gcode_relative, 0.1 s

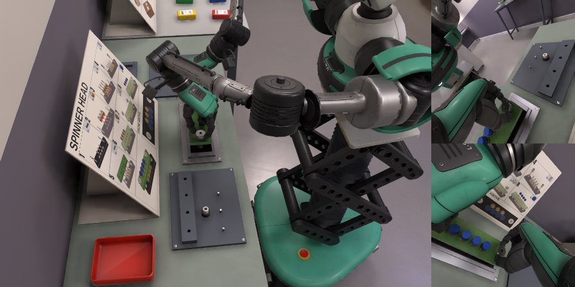R 471 -75 78, -1 0 -100, 100 -9 -1, 12, tips 16 28 124, 15 66 126, 6 45 63, -10 43 56, -22 41 51. L 472 80 81, 1 0 -100, 87 -50 1, 13, tips 16 -27 125, 16 -65 126, 6 -45 63, -10 -43 56, -22 -42 51. Base. Camera 522 783 808, -9 -67 -74, -99 11 2

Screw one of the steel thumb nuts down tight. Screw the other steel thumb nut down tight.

T1 G91 G1 X-0.2 Y-0.3 Z0.7 A-0.2 B0.1 C11.1 S14.1
T1 M100 (thumb) -0.4 -1.2 0.0
T1 M100 (index) -0.2 1.5 0.2
T2 G91 G1 X0.1 Y0.4 Z0.6 A-0.1 B0.2 C12.7 S14.7
T2 M100 (thumb) 0.3 1.3 0.1
T2 M100 (index) 0.6 -1.6 0.3
